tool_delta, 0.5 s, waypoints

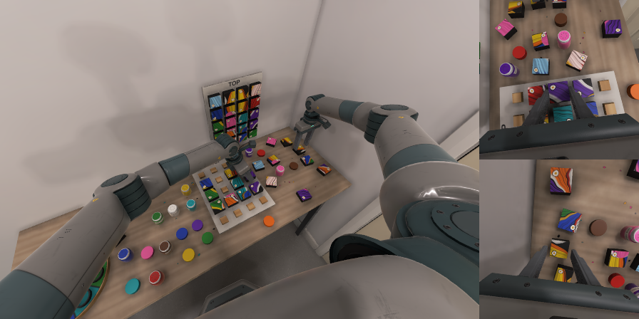R 329 718 699, 0 100 0, -88 0 -47, 60. L 38 710 501, 33 93 18, 48 0 -88, 49. Base. Camera 1585, 0 77 64, 100 0 0

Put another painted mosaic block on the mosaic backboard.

R501503526499499498460 L490502522500500500510 B500500500
